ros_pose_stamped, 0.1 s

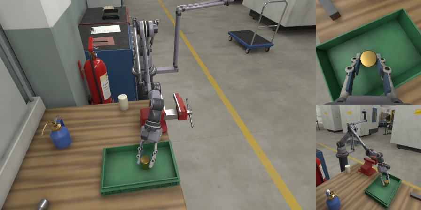R 677 -57 860, 50 -27 -83, -47 -89 1, 39. Camera 1154 -77 1555, -76 11 -64, 15 99 0
pose: {position: {x: 0.6767, y: -0.0568, z: 0.8603}, orientation: {x: 0.928, y: -0.228, z: 0.286, w: 0.074}}
gripper: {position: 0.0385}

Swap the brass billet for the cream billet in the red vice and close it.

pose: {position: {x: 0.6759, y: -0.0566, z: 0.8587}, orientation: {x: 0.928, y: -0.229, z: 0.286, w: 0.073}}
gripper: {position: 0.0288}
